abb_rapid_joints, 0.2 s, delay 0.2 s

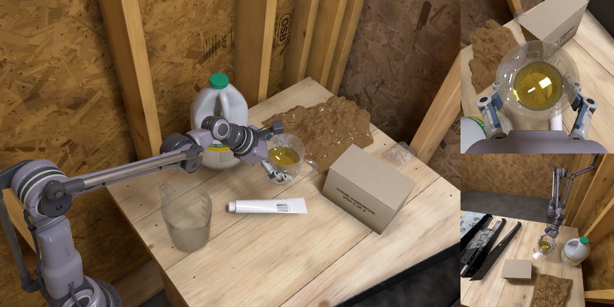R joints 38 11 117 -30 51 -126, 390 -419 157, 26 -69 -68, -96 -21 -16, 91. Camera -277 -360 983, 63 7 -77, 13 -99 1
MoveAbsJ [37.9,10.8,116.7,-29.5,51.0,-125.8], vmax, fine, tool0;
g_MoveTo 90.6;

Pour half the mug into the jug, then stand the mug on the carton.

MoveAbsJ [34.0,6.1,112.6,-39.4,58.5,-102.8], vmax, fine, tool0;
g_MoveTo 80.9;
